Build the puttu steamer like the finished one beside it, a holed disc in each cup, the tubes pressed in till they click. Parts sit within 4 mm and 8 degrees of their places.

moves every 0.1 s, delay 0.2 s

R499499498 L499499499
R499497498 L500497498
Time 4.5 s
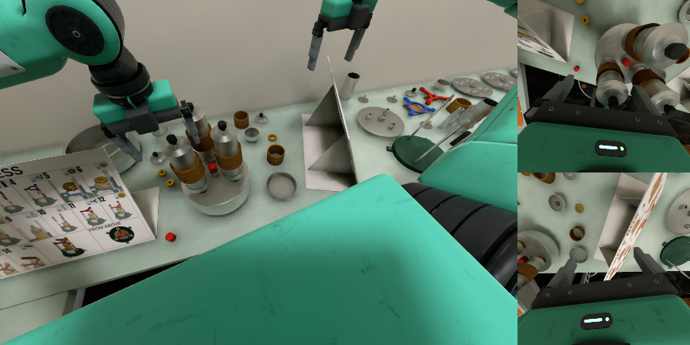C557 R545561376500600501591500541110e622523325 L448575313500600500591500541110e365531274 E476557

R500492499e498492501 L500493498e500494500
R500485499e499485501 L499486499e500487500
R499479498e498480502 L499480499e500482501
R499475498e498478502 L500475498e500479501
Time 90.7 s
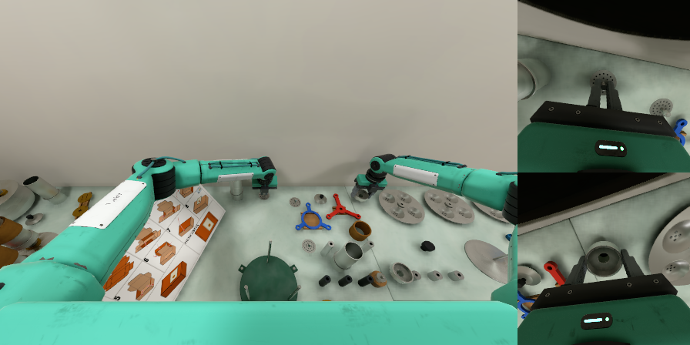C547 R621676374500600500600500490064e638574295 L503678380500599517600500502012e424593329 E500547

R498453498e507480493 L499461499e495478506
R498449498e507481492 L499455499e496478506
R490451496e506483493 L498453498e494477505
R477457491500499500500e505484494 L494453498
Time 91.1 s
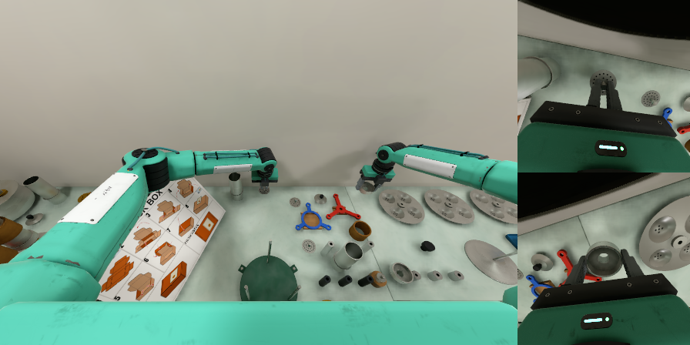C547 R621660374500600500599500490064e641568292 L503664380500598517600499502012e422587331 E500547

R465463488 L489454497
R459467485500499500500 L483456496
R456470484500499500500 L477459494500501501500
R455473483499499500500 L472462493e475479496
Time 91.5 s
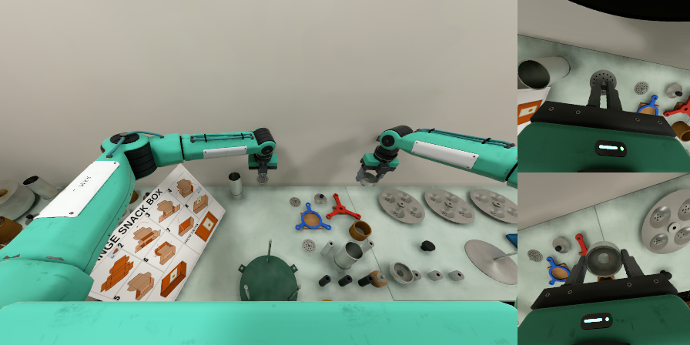C547 R609642370500600500600500491064e644560288 L499644379500598517600499502012e416576332 E500547

R455474484499498500500 L470465493e473480494
R455475484 L467467493e469483491
R455475483500499500500 L464469492500501500500e467483489
R454475483500499500500e489491515 L464470491
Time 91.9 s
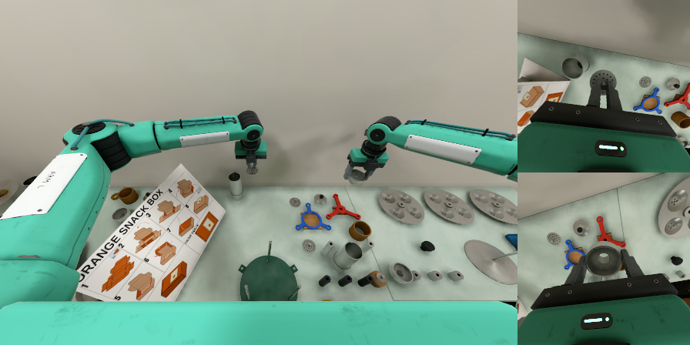C547 R590631364500600500600500493064e643556289 L488628376500598518600500501012e404567330 E500547

R454475483500499500500e487488517 L464470491
R455475484500498501500e485488518 L463471492
R455476484e483489519 L462473491
R455475484500499500500e480486521 L463471491500501500500
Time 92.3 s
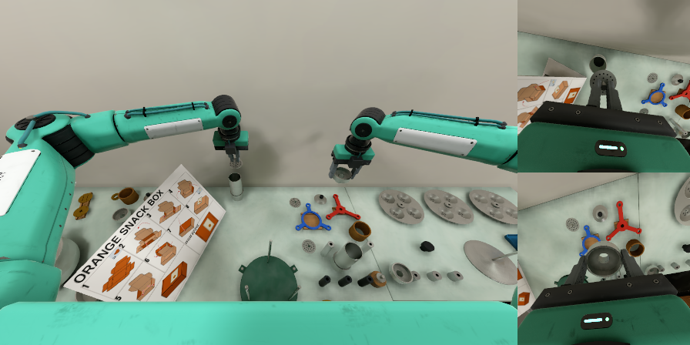C547 R570621356500600500600500495064e640552294 L472615373500598518600500501012e389559324 E500547

R455474483500499500500e477485522 L463470491
R455475483e476486522 L463471491
R457476484500499500500e474487522 L465473492
R459477485500498500500e475487520 L469475493500501500500
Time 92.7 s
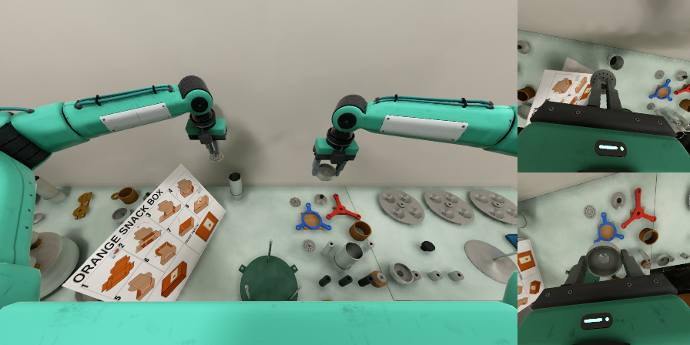C547 R548608349500600500600500496064e630543305 L454600369501598518600499500011e373552313 E500547

R467482487e478489516 L475480494
R478488491e484492511 L484487495
R489493495 L493492497500500501500
hold
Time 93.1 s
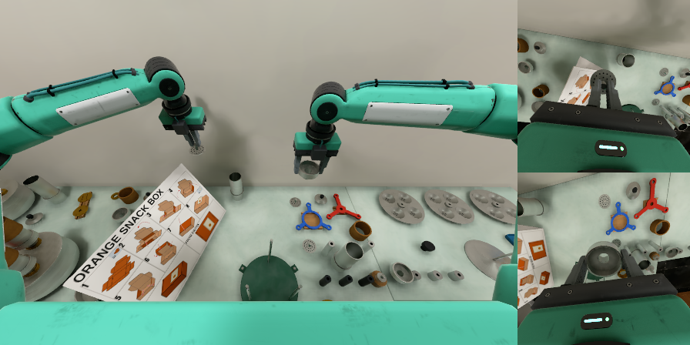C547 R534601344501600500600499498064e621538312 L443592367501598518600499499011e366550306 E500547

R501499499
hold
hold
hold
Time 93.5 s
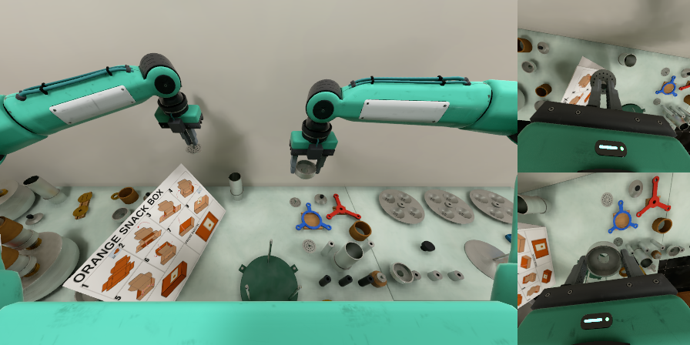C547 R532600343500600500600500498064e620538312 L442591367500598518600500499011e365549306 E500547

hold
hold
hold
B500502500
B501508502
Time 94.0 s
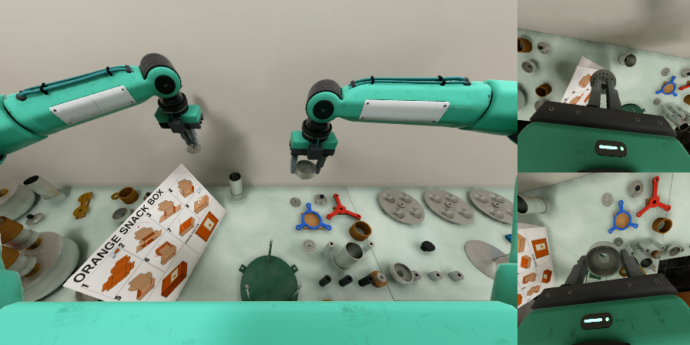C547 R532600343500600500600500498064e620538312 L442591367500598518600500499011e365549306 E500547

B502517505
L497500499 B503526507
B503535509
B504542512
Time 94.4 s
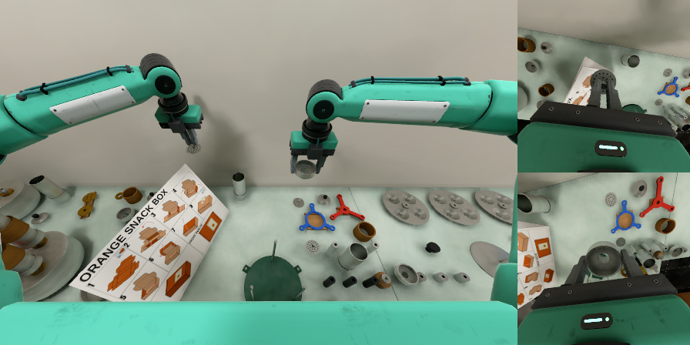C547 R532600343500600500600500498064e620538312 L442591367500598518600501499011e365549306 E500547

B505548513
B506554515
B506560516
B506563517
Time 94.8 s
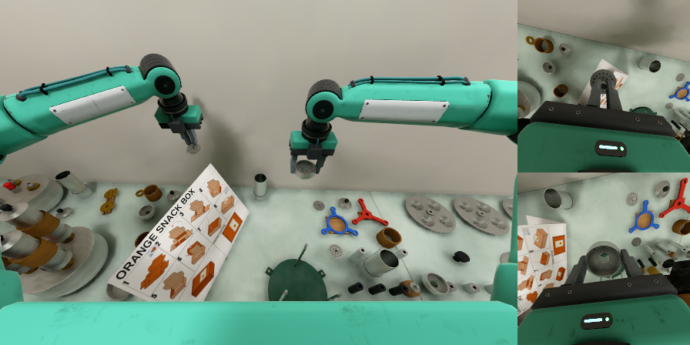C547 R532600343500600500600500498064e623538311 L442591367500598518600500499011e368549306 E500547

B506566518
B506567519
B506568519
B506567519
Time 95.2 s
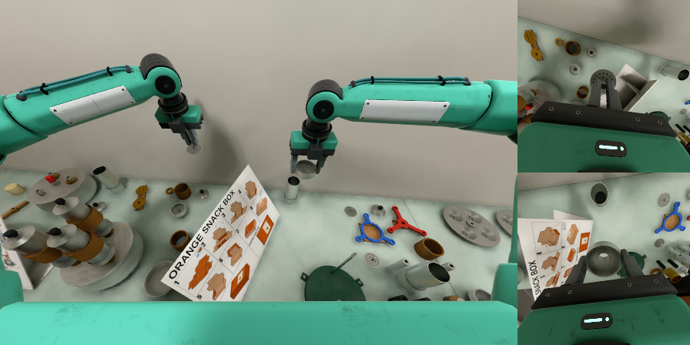C547 R532600343500600500600500498064e624538310 L442591366500598518600500499011e369549306 E500547

B506564518
B506561517
B505557516
B505551514
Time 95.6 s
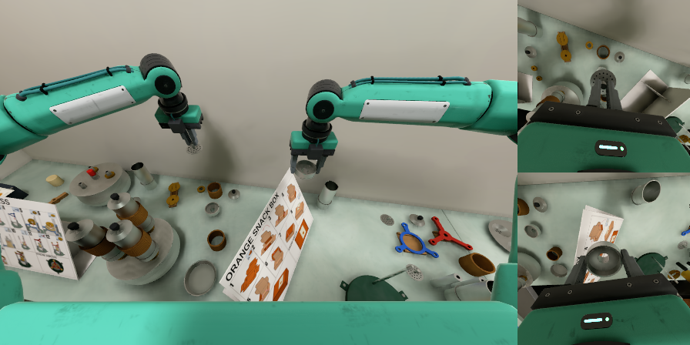C547 R533600343500600500600500498064e624537311 L442591366501598518600500499011e370549306 E500547

B504544512
B504538510
B503530508
B502521506
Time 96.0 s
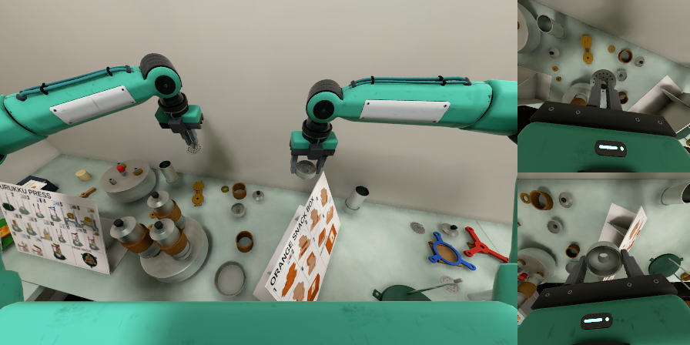C547 R533600343500600500600500498064e621538312 L443591366501598518600500499011e366549306 E500547

B501512504
B501505502
B502506502
B505513503
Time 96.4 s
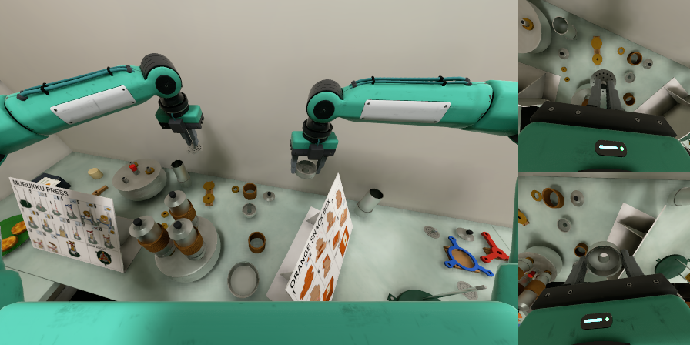C547 R533600343500600500600500498064e622538312 L443591366501598518600500499011e367549306 E500547

B508522506
B510530509
B512538511
B515545513
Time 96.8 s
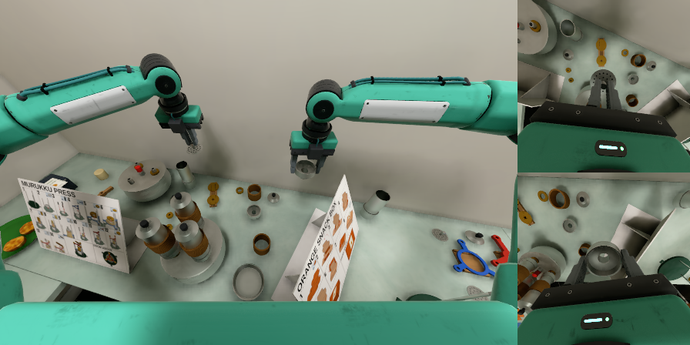C547 R532600344500600500600501498064e620538311 L442591367500598518600501499011e366549306 E500547

B517550515
B518554516
B519559517
B520562519
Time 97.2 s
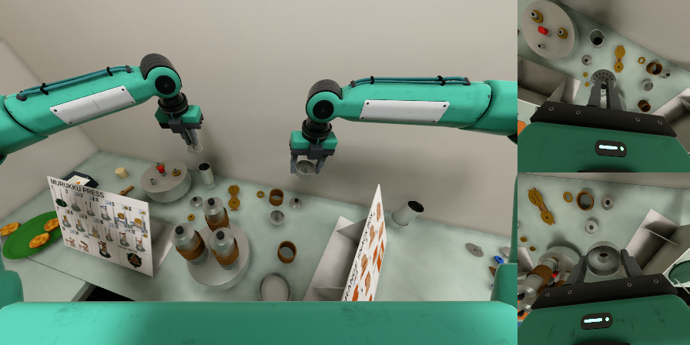C547 R532600343500600500600500498064e623538310 L442591367500598518600500499011e368549306 E500547

B520564519
B521565519
B521565519
B520563519
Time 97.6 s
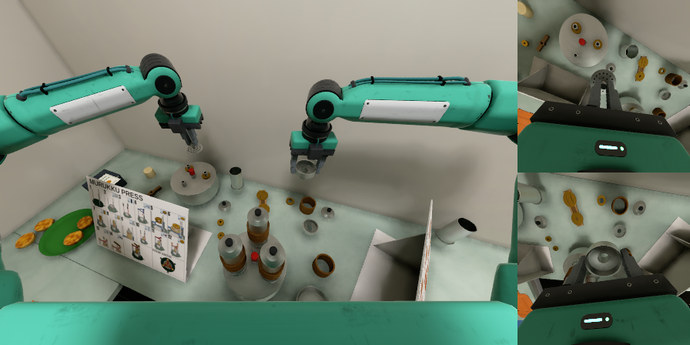C547 R532600343500600500600500498064e624538310 L442591366500598518600500499011e369549305 E500547

B519559518
B519556517
B517552516
B515546514
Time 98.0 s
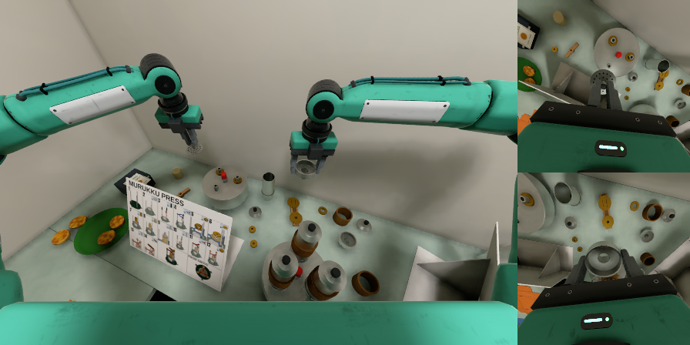C547 R533600343500600500600500498064e624537310 L442591366501598518600500499011e369549305 E500547

B513539512
B511532509
B508524507
B505515505
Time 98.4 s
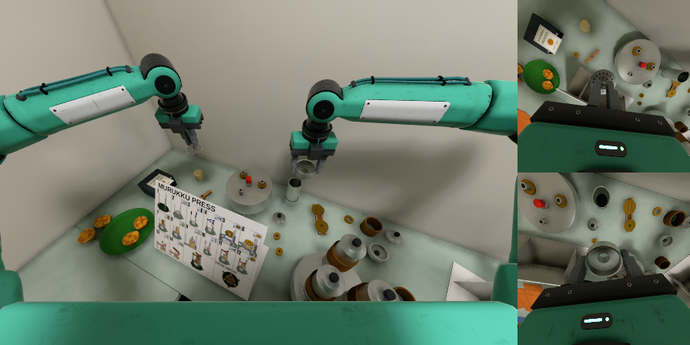C547 R533600343501600500600499498064e623537310 L443592366501598518600500499011e368549305 E500547

B502507502
hold
hold
hold
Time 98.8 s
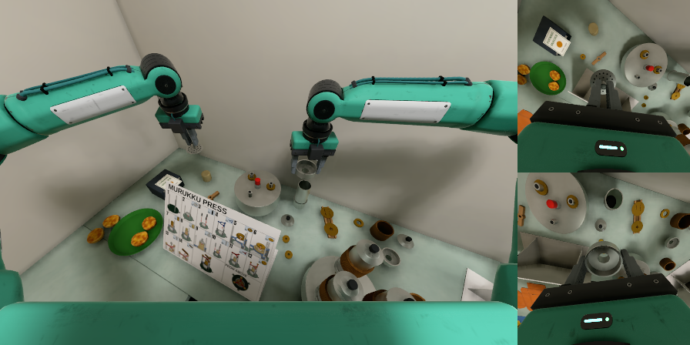C547 R533600343500600500600500498064e621538311 L443591366501598518600500499011e366549306 E500547

hold
R494502504
R489506509
R482513517
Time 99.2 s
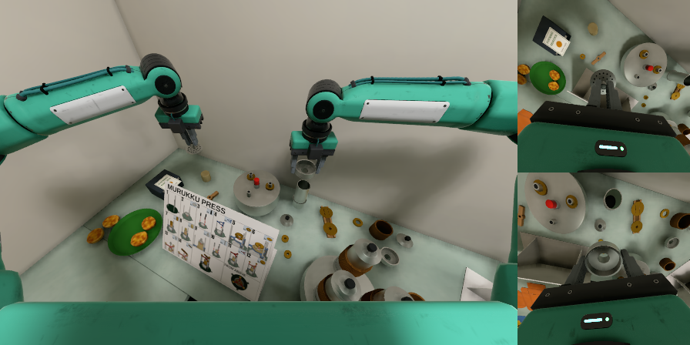C547 R532600344500600500600500498064e619538313 L442591367500598518600500499011e365549306 E500547

R475519525
R469523530
R466524532
R466523533e459513522
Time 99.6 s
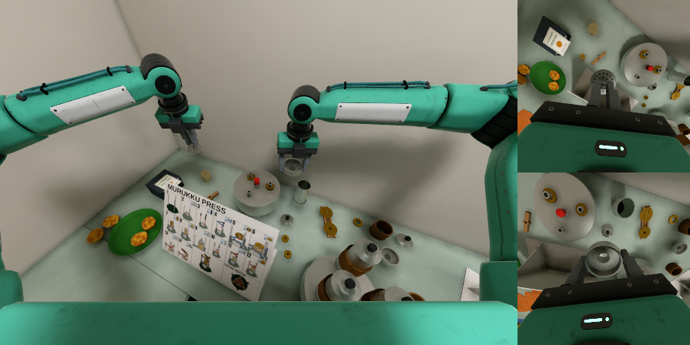C547 R521609355500600499600500498064e607542322 L442591367500598518600500499011e365549306 E500547

R466523532e457514520
R466524532e456518518
R467525532e457521515
R468527532e455523513
